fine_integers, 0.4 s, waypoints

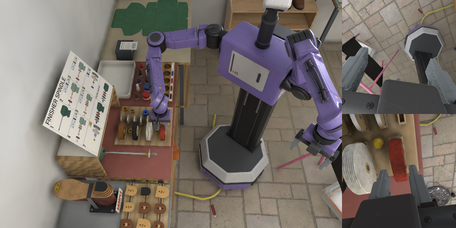R 502 -215 103, 0 0 -100, -64 76 0, 32. L 423 413 492, 0 0 -100, 0 -100 0, 94. Camera 1018 396 1347, -40 -42 -82, -69 73 -4
50234,-21516,10263,-10768,29505,8,3223,42327,41273,49241,-31413,9,-10,9400

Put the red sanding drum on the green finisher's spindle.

50258,-21533,7874,-10767,29504,8,3223,42329,41288,49235,-31415,-8,-8,9400
